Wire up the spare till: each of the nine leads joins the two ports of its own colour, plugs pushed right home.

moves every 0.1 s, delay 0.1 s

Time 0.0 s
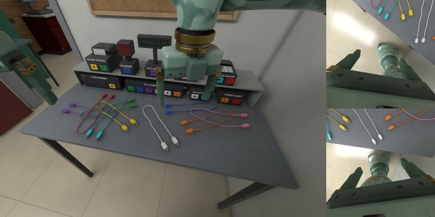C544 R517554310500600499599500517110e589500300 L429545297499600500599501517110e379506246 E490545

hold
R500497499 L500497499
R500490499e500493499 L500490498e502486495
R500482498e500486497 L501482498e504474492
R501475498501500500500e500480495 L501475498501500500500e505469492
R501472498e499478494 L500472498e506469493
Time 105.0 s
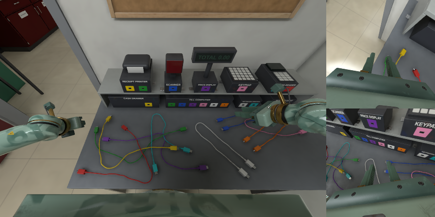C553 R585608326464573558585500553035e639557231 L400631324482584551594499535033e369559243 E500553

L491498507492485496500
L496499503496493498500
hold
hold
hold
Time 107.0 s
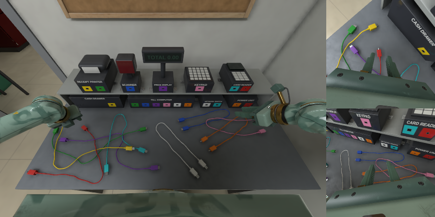C553 R585609326464573558585500553035e637557231 L396631328476591535582500557033e370564249 E500553

B500491500
hold
hold
hold
hold
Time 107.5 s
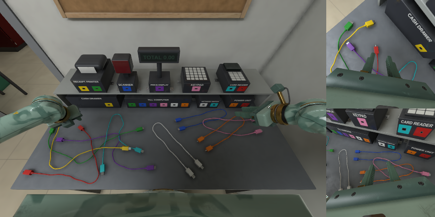C553 R585608326464573558585500553035e639557231 L396631328476591535582500557033e373564249 E500553

L496499499503496502500
L489499498507491506500
L481499496512485510500
L474500494514478514500
L468500490512472514500
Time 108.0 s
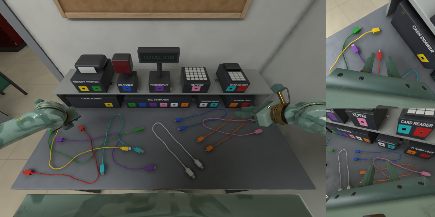C553 R585608326464573558585500553035e639557231 L390631326461583540572500569033e372564247 E500553

L465502485508469510500
L466507480502468502500
L469513478497469493500
L476519479495473486500
L483523483497479484500
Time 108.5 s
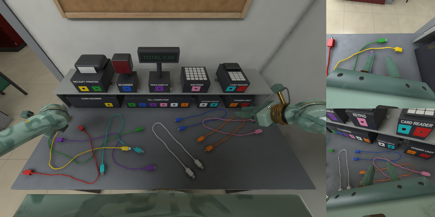C553 R585608326464573558585500553035e639557231 L373635317440579516525500597033e375571247 E500553

L490520489498487488500
L496515494499494494500
L499508498
hold
L500499500500500500500
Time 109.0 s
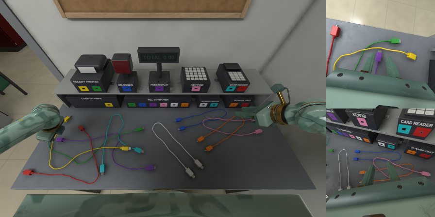C553 R585608326464573558585500553035e639557231 L369643313450587504508500600033e375571246 E500553

hold
hold
L501500500e504509497
L501500501e509519492
Le513525490
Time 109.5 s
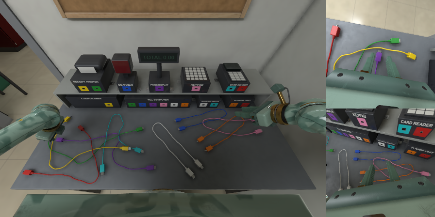C553 R585608326464573558585500553035e639557231 L369643313451587504508500600033e376572246 E500553

Le516527489
Le520529490
Le523530492
L500500500e526529493
L501500501e528528495
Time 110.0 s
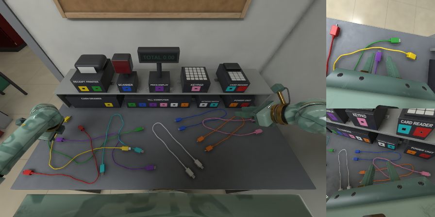C553 R585608326464573558585500553035e639557231 L369643313451587504507500600033e385587241 E500553

Le523521497
L500500500e512511499
Le505505499
hold
L500499500
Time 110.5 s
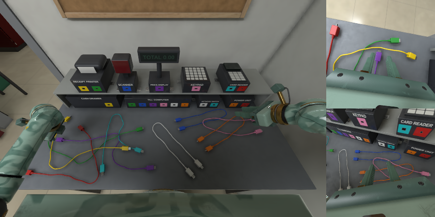C553 R585608326464573558585500553035e639557231 L369643313450587503507500600033e394595240 E500553

hold
L500502500
L499505499
L498510498
L497516498
L498518498
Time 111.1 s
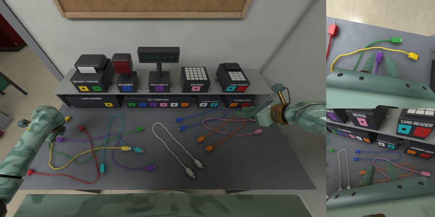C553 R585608326464573558585500553035e639557231 L368646313450587503507500600033e394595240 E500553

L499518499
L500514500501500500500
L500508500
L500504499
hold
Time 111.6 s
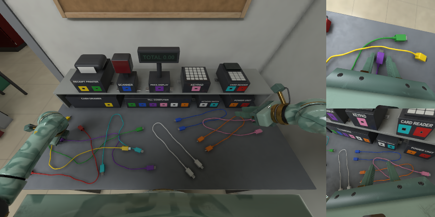C553 R585608326464573558585500553035e639557231 L368653313450587504507500600033e395596239 E500553

hold
L500499500500500500467
hold
L500500500
hold
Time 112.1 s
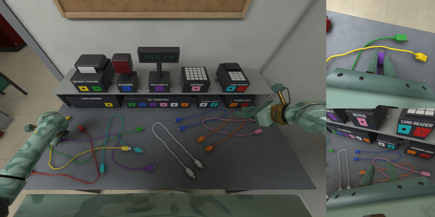C553 R585608326464573558585500553035e639557231 L368654312450587504507500600018e395596239 E500553

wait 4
L503498499
L508496499
L513492499
L518487499
L520478499500502500500
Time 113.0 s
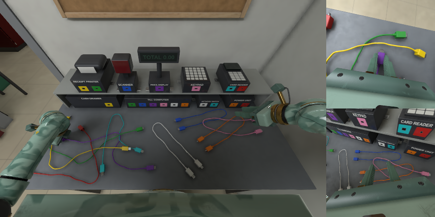C553 R585608326464573558585500553035e639557231 L372651312450587504507499600018e396597239 E500553

L521470501500504500500e505503499
L526467503499508500500e505503501
L532467506499512501500
L540470509500516501500
L546474510500518500500
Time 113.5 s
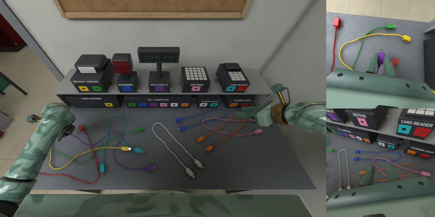C553 R585608326464573558585500553035e639557231 L386636314451586511521500598018e400600238 E500553

L550479510500519500500e515507509
L552482510500520500500e515506511
L553487511500521500500e515506512
L554491511500521500500e515505513
L554494511500521500500e513503514
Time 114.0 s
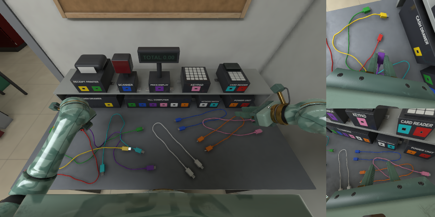C553 R585608326464573558585500553035e639557231 L414626320458586528555500583018e408604243 E500553

L555496510500521500500e512502515
L555498510500521500500e512501516
L555500510500521500500e512500517
L555502510500521499500e511499519
L555503509500521499500e511498520
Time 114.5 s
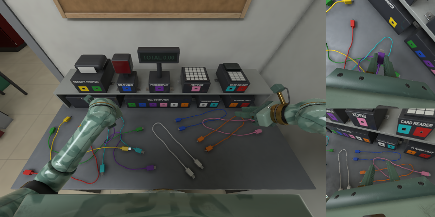C553 R585608326464573558585500553035e639557231 L443625325471586542583501556018e415605251 E500553

L555504509500521500500e512496521
L555505509500521500500e513495521
L554506510500521499500e513494522
L553508511500521499500e514494523
L547513514500518499500e513492522
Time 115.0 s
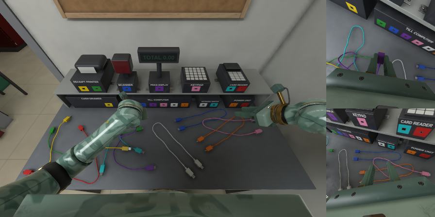C553 R585608326464573558585500553035e639557231 L472628331489586549598501521018e423603263 E500553

L540519517500515499500e512491521
L527524521500510499500e508491518
L516527524500507499500
L506528524
L501526521
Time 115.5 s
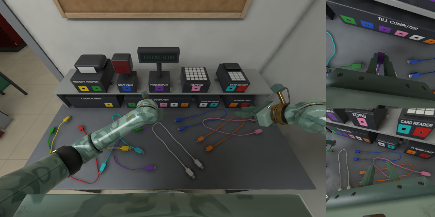C553 R585608326464573558585500553035e639557231 L489639341499587550600501500018e429599273 E500553

L499519516
L499512511
L498506505
hold
L499500500
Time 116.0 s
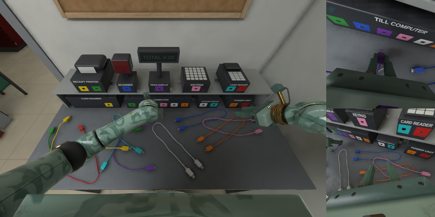C553 R585608326464573558585500553035e639557231 L489647347500587550600500500018e431597276 E500553

hold
L500500501
L500500503
L499500508
L498500514
L498500520
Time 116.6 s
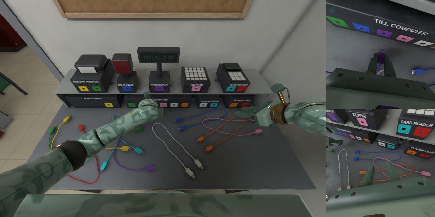C553 R585608326464573558585500553035e639557231 L489647349500587550600500500018e432597277 E500553

L498500521499499500500
L499500520
L500500516e505491511
L499499513e502492509
L499500510501500500500e503495505
